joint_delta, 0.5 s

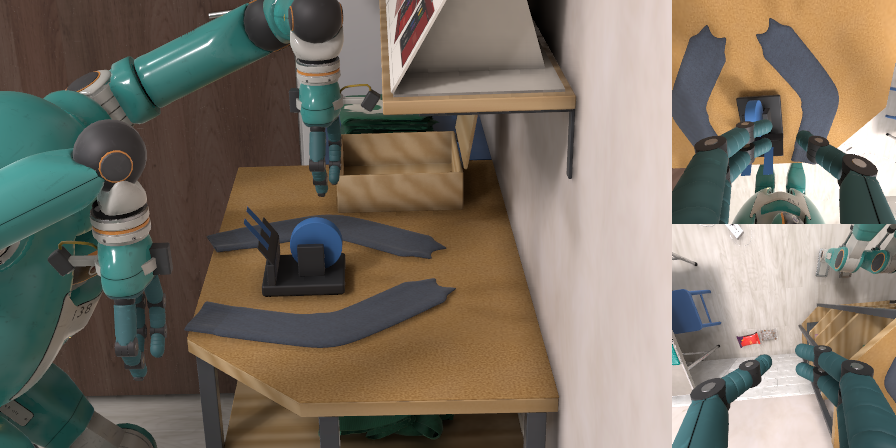R joints -39 101 95 109 -68 107 114, 369 -439 164, 2 3 -100, -8 100 3, 25, tips 0 -22 145, 12 20 146, -12 20 146. L joints 142 44 -76 82 -68 102 -18, 505 8 193, 0 0 -100, 0 -100 0, 26, tips 0 22 145, 12 -21 147, -12 -21 147. Torso joints 315. Base. Camera 745 -1443 774, -14 90 -41, 99 13 -4

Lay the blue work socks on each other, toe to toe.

R656478357513511489437501t500500500i500500500m500500500 L498500499501499498500501t500500500i500500500m500500500 T502 B500500500
